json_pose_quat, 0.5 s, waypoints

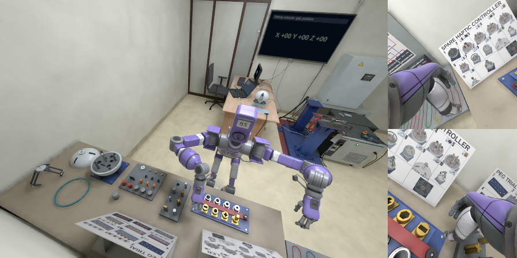R 585 -147 120, 0 1 -100, 100 8 1, 38, tips 15 20 124, 24 73 125, 6 74 125, -10 40 66. L 530 354 241, 0 0 -100, -100 0 0, 50, tips 15 -14 124, 24 -80 125, 6 -79 125, -10 -40 66. Base. Camera 961 -102 1000, -75 -21 -63, -31 95 6
{"right": {"position": [0.585, -0.147, 0.120], "rotation": [0.000, 0.677, 0.736, 0.004], "gripper": 0.038, "thumb": [0.015, 0.020, 0.124], "index": [0.024, 0.073, 0.125], "middle": [0.006, 0.074, 0.125], "ring": [-0.010, 0.040, 0.066]}, "left": {"position": [0.530, 0.354, 0.241], "rotation": [0.001, 0.708, -0.706, 0.001], "gripper": 0.050, "thumb": [0.015, -0.014, 0.124], "index": [0.024, -0.080, 0.125], "middle": [0.006, -0.079, 0.125], "ring": [-0.010, -0.040, 0.066]}, "base": [0.000, 0.000, 0.000]}

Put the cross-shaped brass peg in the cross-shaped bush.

{"right": {"position": [0.596, -0.272, 0.115], "rotation": [-0.001, 0.711, 0.704, 0.001], "middle": [0.007, 0.073, 0.125]}, "left": {"position": [0.530, 0.354, 0.243], "rotation": [0.000, 0.708, -0.706, 0.002], "middle": [0.006, -0.080, 0.125]}, "base": [0.000, 0.000, 0.001]}
